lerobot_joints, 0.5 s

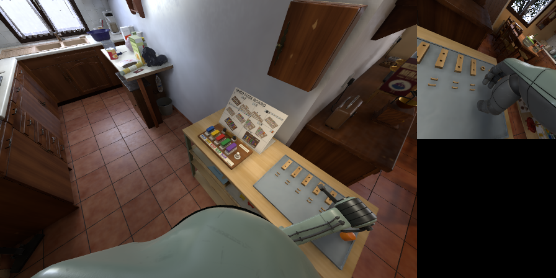R joints 54 16 112 -2 -92 4, 422 -450 925, 0 1 -100, 53 -85 -1, 47, tips 19 23 148, 31 89 150, 8 89 150, -14 49 80. Torso joints 637. Base. Camera 104 24 1614, 62 21 -76, 32 -95 0
{"j1.pos": 53.9, "j2.pos": 16.3, "j3.pos": 112.2, "j4.pos": -2.4, "j5.pos": -91.9, "j6.pos": 3.7, "grip.pos": 41, "thumb_x.pos": 19.2, "thumb_y.pos": 23.3, "thumb_z.pos": 148.5, "index_x.pos": 30.5, "index_y.pos": 89.1, "index_z.pos": 150.0, "middle_x.pos": 8.4, "middle_y.pos": 89.4, "middle_z.pos": 150.2, "ring_x.pos": -13.7, "ring_y.pos": 48.7, "ring_z.pos": 79.9, "t1.pos": 637.5, "forward.pos": 0.0, "left.pos": 0.0, "turn_left.pos": 0.0}

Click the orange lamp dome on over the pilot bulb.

{"j1.pos": 64.4, "j2.pos": 22.3, "j3.pos": 100.0, "j4.pos": 3.8, "j5.pos": -85.4, "j6.pos": -5.8, "grip.pos": 41, "thumb_x.pos": 18.9, "thumb_y.pos": 23.7, "thumb_z.pos": 148.4, "index_x.pos": 30.5, "index_y.pos": 89.2, "index_z.pos": 150.0, "middle_x.pos": 8.3, "middle_y.pos": 89.2, "middle_z.pos": 150.1, "ring_x.pos": -13.8, "ring_y.pos": 49.1, "ring_z.pos": 79.3, "t1.pos": 637.4, "forward.pos": 0.0, "left.pos": 0.1, "turn_left.pos": 0.0}
